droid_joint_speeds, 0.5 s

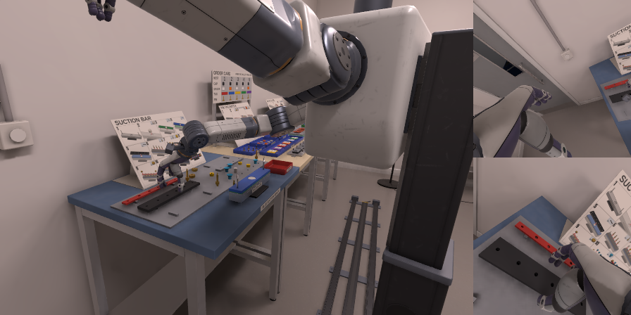R joints 61 -1 -81 69 27 -69 64, 601 126 904, 0 0 -100, 98 20 0, 64, tips 15 7 124, 24 86 126, 7 86 125, -10 40 66, -21 39 59. L joints 157 73 -101 122 98 -115 70, 353 353 1378, 0 0 -100, -88 -48 0, 96, tips 15 12 123, 21 -106 124, 4 -106 125, -13 -107 122, -28 -104 102. Torso joints 782. Base. Camera -115 624 1257, 62 -74 -28, -77 -64 1

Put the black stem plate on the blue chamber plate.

[-0.05, -0.02, -0.01, -0.07, -0.04, 0.06, 0.02, 0.33, 0.000, 0.000, 0.000, 0.000, 0.000, 0.000, 0.000, 0.000, 0.000, 0.000, 0.000, 0.000, 0.000, 0.000, 0.000, 0.00, 0.00, 0.00, 0.00, 0.00, 0.00, 0.00, 0.00, 0.000, 0.000, 0.000, 0.000, 0.000, 0.000, 0.000, 0.000, 0.000, 0.000, 0.000, 0.000, 0.000, 0.000, 0.000, 0.000, 0.000, 0.000, 0.000]
